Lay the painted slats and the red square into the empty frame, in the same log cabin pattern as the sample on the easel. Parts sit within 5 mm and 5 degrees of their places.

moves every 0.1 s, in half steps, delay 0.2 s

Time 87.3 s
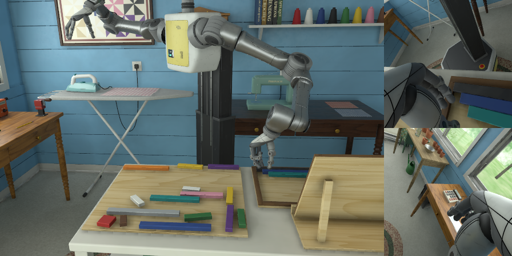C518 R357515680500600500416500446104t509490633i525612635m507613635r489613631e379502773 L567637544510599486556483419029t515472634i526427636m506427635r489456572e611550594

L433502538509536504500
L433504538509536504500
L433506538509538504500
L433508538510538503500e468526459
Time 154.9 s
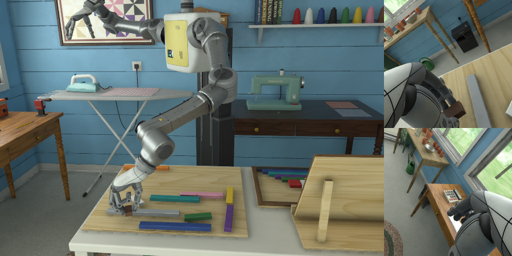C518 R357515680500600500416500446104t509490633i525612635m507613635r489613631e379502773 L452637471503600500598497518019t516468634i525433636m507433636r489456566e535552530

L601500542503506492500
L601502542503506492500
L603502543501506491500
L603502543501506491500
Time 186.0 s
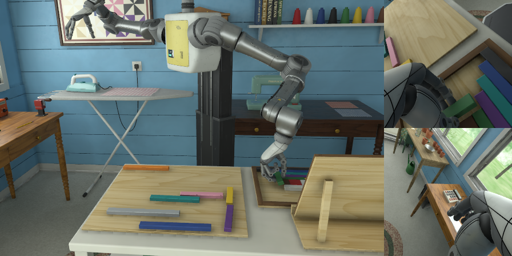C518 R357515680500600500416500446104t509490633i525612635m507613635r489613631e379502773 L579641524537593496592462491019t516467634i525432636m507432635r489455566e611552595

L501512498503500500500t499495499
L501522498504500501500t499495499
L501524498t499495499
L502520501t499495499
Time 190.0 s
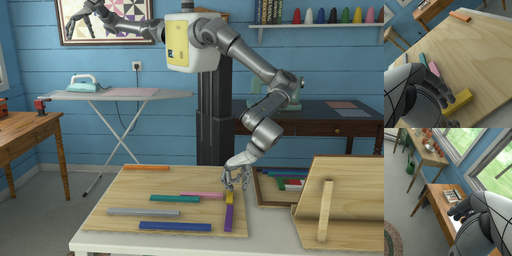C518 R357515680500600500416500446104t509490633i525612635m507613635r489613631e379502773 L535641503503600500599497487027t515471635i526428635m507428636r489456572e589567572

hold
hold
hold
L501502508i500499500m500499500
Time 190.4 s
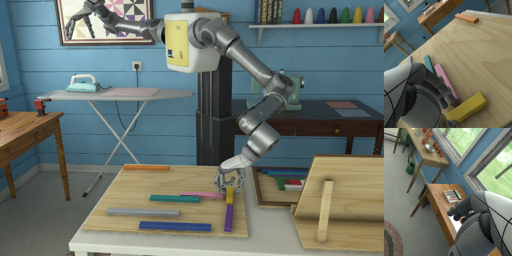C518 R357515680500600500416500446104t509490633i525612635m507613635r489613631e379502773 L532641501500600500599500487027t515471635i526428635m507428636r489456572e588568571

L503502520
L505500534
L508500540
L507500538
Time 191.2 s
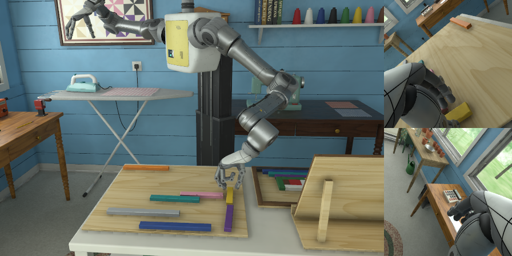C518 R357515680500600500416500446104t509490633i525612635m507613635r489613631e379502773 L533641510500600500599500487028t515471635i526427635m507427636r489456572e593568578

hold
L502510501
L502522501
L500526500
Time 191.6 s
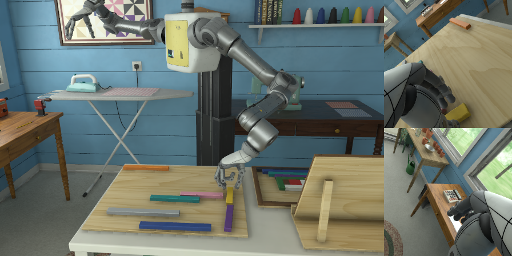C518 R357515680500600500416500446104t509490633i525612635m507613635r489613631e379502773 L533641510500600500599500487028t515471635i526427635m507427636r489456572e593568578

L500522500
L500514500
hold
hold
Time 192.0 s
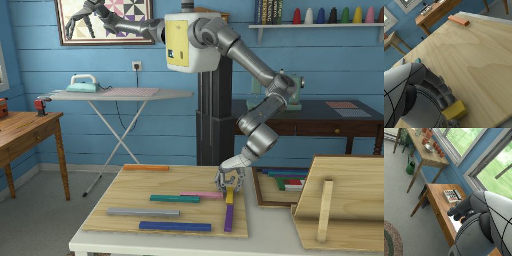C518 R357515680500600500416500446104t509490633i525612635m507613635r489613631e379502773 L533646510500600500599500487028t515471635i526427635m507427636r489456572e591570578

L502500504
Lt501497500i500502500m500502500
Lt501494500i500505500m500506500
Lt501494500i500505500
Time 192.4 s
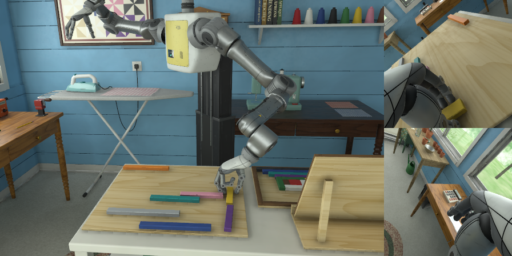C518 R357515680500600500416500446104t509490633i525612635m507613635r489613631e379502773 L533646510500600500599500487028t515471635i526427635m507427636r489456572e591570578

Lt501495500i500506500m500505500
Lt500497499i500501500m500502499r500500499
Lt500495498i499501499r500500497
L502500501t501492498i499503499m500504498
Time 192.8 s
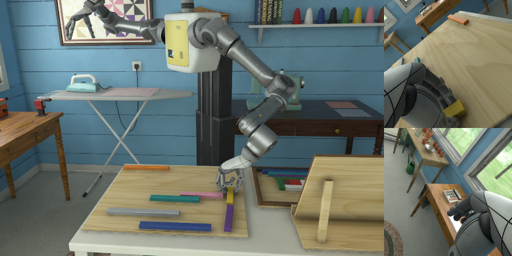C518 R357515680500600500416500446104t509490633i525612635m507613635r489613631e379502773 L533646510500600500599500487019t516467635i526432636m507432636r489456572e591570578

L502486501t501493499r500500497
L502470501i500504499m500505499r500500497
L504460501500494500500
L510460500500488497500r500499498
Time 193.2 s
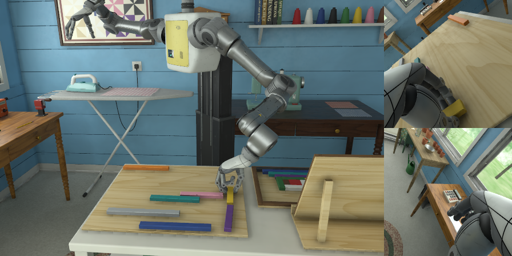C518 R357515680500600500416500446104t509490633i525612635m507613635r489613631e379502773 L533644510500600500599500487018t516466635i526432636m507432636r489456568e593568578

L523470499499478494500
L532484501500468493500
L539494501500462493500
L543500499500462493500
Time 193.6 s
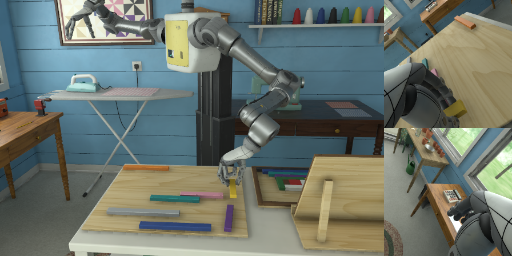C518 R357515680500600500416500446104t509490633i525612635m507613635r489613631e379502773 L536637510503600500600497498018t516467635i526433635m507432636r489455565e597565582

L541502498501464491500
L541502498501464491500e512502531
L543502499501462491500e509504531
L543502499501462491500e508504530
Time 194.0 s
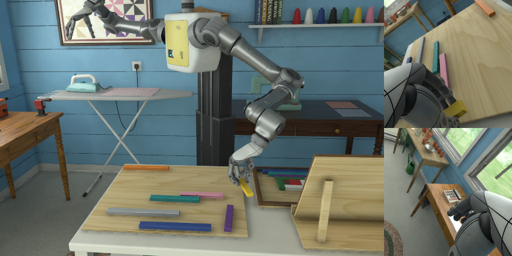C518 R357515680500600500416500446104t509490633i525612635m507613635r489613631e379502773 L545636509509600503596491525018t516467635i526433635m507432636r489455565e601565589

L543500499503462490500
L543502499504464491500
L544502497505464494500
L544502497505462494500
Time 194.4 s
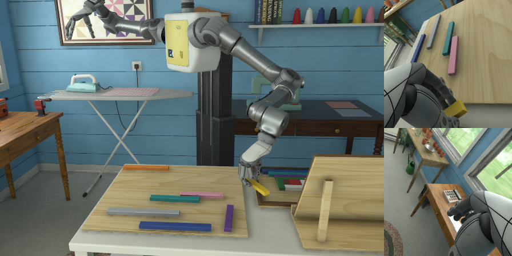C518 R357515680500600500416500446104t509490633i525612635m507613635r489613631e379502773 L554636509514599508585484550018t516467635i526433635m507432636r489455565e602566595

L544502497506462492500
L544502497506464492500
L544502497505464494500
L544502497506462495500
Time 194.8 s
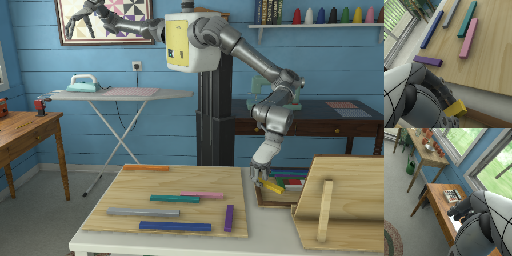C518 R357515680500600500416500446104t509490633i525612635m507613635r489613631e379502773 L563636509515597517567477570018t516467635i526433635m507432636r489455565e602567598

L544504497506462495500
L544508497508464493500
L545512496509464494500
L544514497508462496500
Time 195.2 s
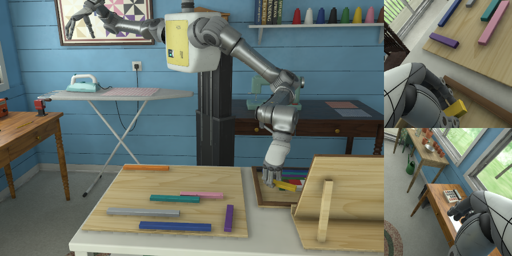C518 R357515680500600500416500446104t509490633i525612635m507613635r489613631e379502773 L572637508513596525545472585018t516467635i526433635m507432636r489455565e601569599

L543514499507462498500
L540514500507466498500
L528512498507474498500
L518510499504482498500
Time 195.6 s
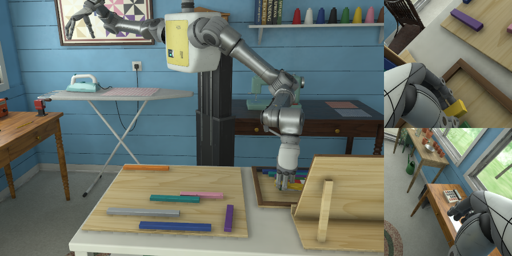C518 R357515680500600500416500446104t509490633i525612635m507613635r489613631e379502773 L581639508507594534520465592018t516467635i526433635m507432636r489455565e599571599

L510506500501490498500
hold
hold
hold
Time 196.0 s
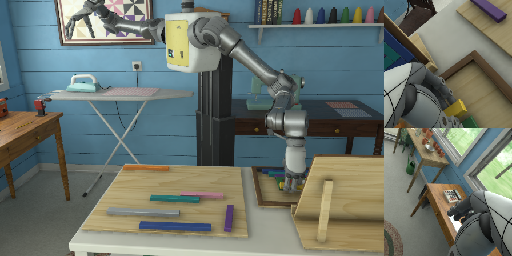C518 R357515680500600500416500446104t509490633i525612635m507613635r489613631e379502773 L584641508503593537509463592018t516467635i526433635m507432636r489455565e598572598

L498512503500502497500
L495522504499504494500
L498524503499502494500i500502500r500500499
L499518502
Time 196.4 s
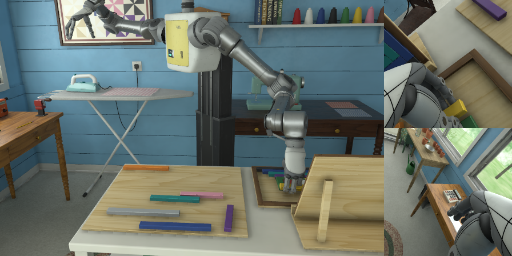C518 R357515680500600500416500446104t509490633i525612635m507613635r489613631e379502773 L583643508506593537509463592018t516467635i526433635m507432636r489455565e598573598

L502510501
hold
hold
L504502501t501496499i500501500m500502499
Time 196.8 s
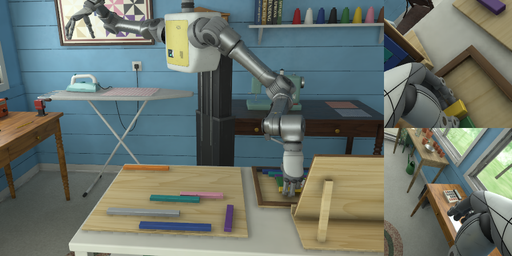C518 R357515680500600500416500446104t509490633i525612635m507613635r489613631e379502773 L583645508507593537509463592018t516467635i526432636m507432636r489455565e597574598

L508502503t500501500i500501500m500501500
L508500503i500499500m500499500
L505500504
L503498502t500501500i500498500m500499500
L502496504i500498500m500499500
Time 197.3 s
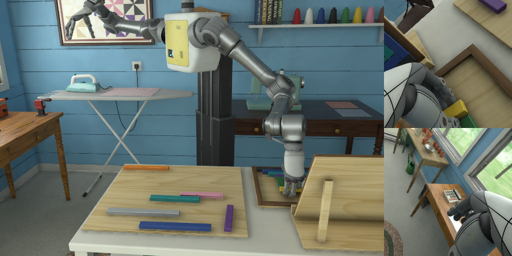C518 R357515680500600500416500446104t509490633i525612635m507613635r489613631e379502773 L584645508507593537509463592020t515468635i526432636m507431636r489455565e597573598

L502498511t499505500i500495500m500495500
L501500516m500495499r500501503
L502502514t500503499m500497499r500501505
L503502510t500500499i499500499r500501505
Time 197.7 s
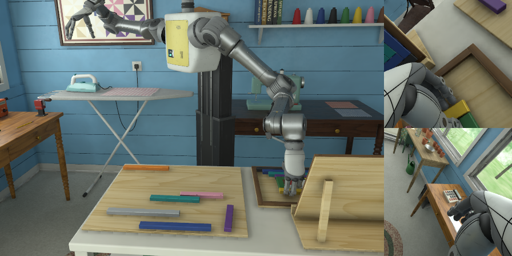C518 R357515680500600500416500446104t509490633i525612635m507613635r489613631e379502773 L584644510507593537509463592027t515471635i526428636m507428636r489455565e598573600

Lr500500503
Lm499501500r500500502
L501502496i500501500
L499500492
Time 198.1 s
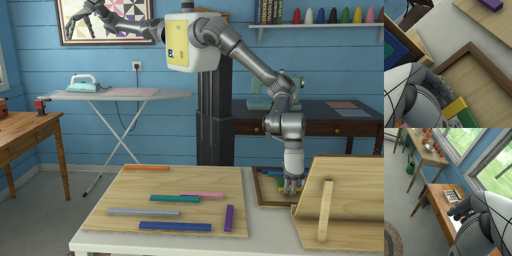C518 R357515680500600500416500446104t509490633i525612635m507613635r489613631e379502773 L585644511507593537509463592030t515472634i526426635m507426635r489457570e598573601

L500490493
L500480497
L495474496499506502500
L488474493497514500500
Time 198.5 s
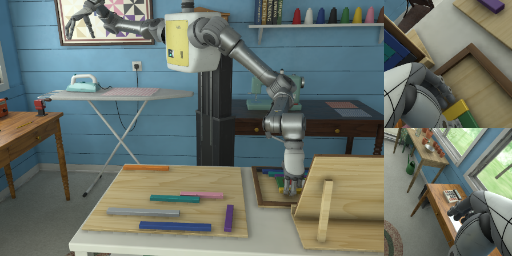C518 R357515680500600500416500446104t509490633i525612635m507613635r489613631e379502773 L584643510507593537509463592029t515472634i526427635m506427635r489457571e599572599

L476480485494524501500
L464490478493532502500
L456496473492538504500
L452500470492538504500e494498471
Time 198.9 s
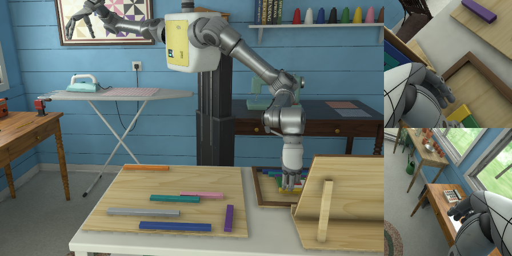C518 R357515680500600500416500446104t509490633i525612635m507613635r489613631e379502773 L581638507511594533521465591029t515472634i526427635m506427635r489457571e600570597

L454500469491538506500
L452500470492538507500
L451500469492538507500
L452502470492538507500
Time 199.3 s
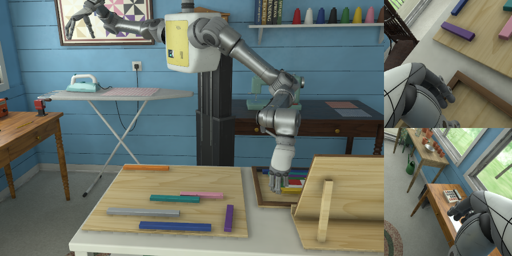C518 R357515680500600500416500446104t509490633i525612635m507613635r489613631e379502773 L571637500516596524546471584029t515472634i526427635m506427635r489457571e598569591

L452500470492538507500
L454500469494536508500
L454500469494538508500
L454500469494538508500
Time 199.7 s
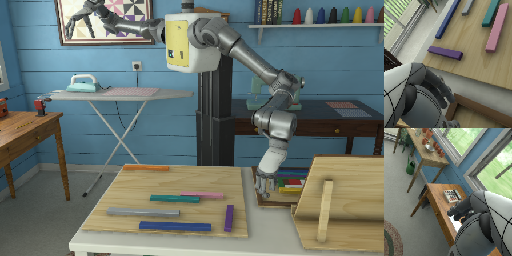C518 R357515680500600500416500446104t509490633i525612635m507613635r489613631e379502773 L561637493517597514569478569029t515472634i526427635m506427635r489457571e595567582

L454500469494538508500
L454500471496536509500
L454500469496538509500
L454500469499538509500
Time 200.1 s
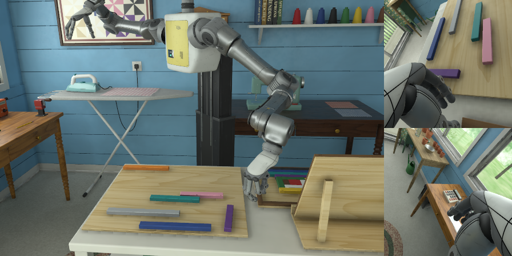C518 R357515680500600500416500446104t509490633i525612635m507613635r489613631e379502773 L550638486515599506586484548029t515472634i526427635m506427635r489457571e590566572

L454502469499538509500
L454504469499538509500
L454508469499538509500
L456512468499538509500
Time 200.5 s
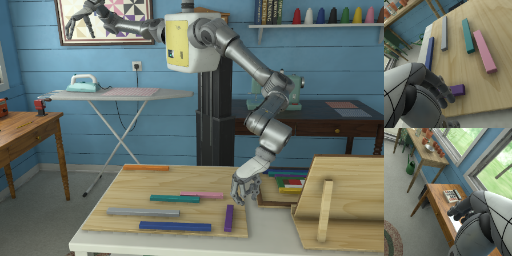C518 R357515680500600500416500446104t509490633i525612635m507613635r489613631e379502773 L540638479509600502597491522029t515472634i526427635m506427635r489457571e580566560

L458514469500536510500
L461512472501536508500
L473508480501528506500
L483504490500518503500
